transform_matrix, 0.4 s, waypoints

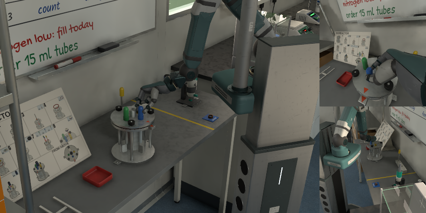R 93 506 213, -44 55 -71, 77 63 2, 7, tips 16 31 124, 16 61 125, 6 45 63. Base. Camera -1306 891 956, 85 -28 -45, -30 -95 2
matrix: -0.459 0.773 -0.439 0.093 0.541 0.634 0.552 0.506 0.705 0.016 -0.709 0.213; gripper: 0.007; thumb: 0.016 0.031 0.124; index: 0.016 0.061 0.125; middle: 0.006 0.045 0.063
base: 0.000 0.000 0.000

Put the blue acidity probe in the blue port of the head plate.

matrix: -0.459 0.771 -0.441 0.093 0.539 0.636 0.551 0.506 0.706 0.015 -0.708 0.214; gripper: 0.014; thumb: 0.016 0.025 0.124; index: 0.015 0.066 0.126
